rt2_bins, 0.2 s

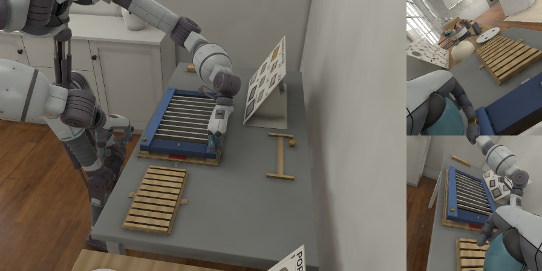R 335 -452 991, 0 0 -100, 47 88 0, 29, tips 24 24 134, 24 93 136, 9 55 93. L 623 -219 853, 0 -8 -100, 0 100 -8, 1, tips 25 -42 132, 27 -70 135, 9 -56 78. Base. Camera 757 -1329 1736, -13 80 -59, 99 16 0

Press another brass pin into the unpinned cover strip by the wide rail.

0 128 128 128 128 128 128 192 128 128 128 128 128 128 128 128 128 128 128 134 128 128 128 255 128 128 128 128 128 128 128 128 128 128 128 128
